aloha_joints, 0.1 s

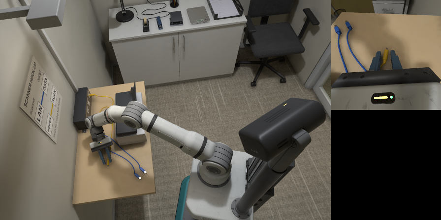R joints 11 64 70 37 90 32, 621 29 15, -43 69 -58, 85 53 0, 24. Torso joints 539. Base. Camera 125 447 1246, 17 -53 -83, -98 -21 -7
[0.189, 1.113, 1.219, 0.643, 1.576, 0.554, 0.22, 0.539, 0.000, 0.000, 0.000]

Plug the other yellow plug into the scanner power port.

[0.189, 1.118, 1.215, 0.643, 1.575, 0.554, 0.00, 0.538, 0.000, 0.000, 0.000]
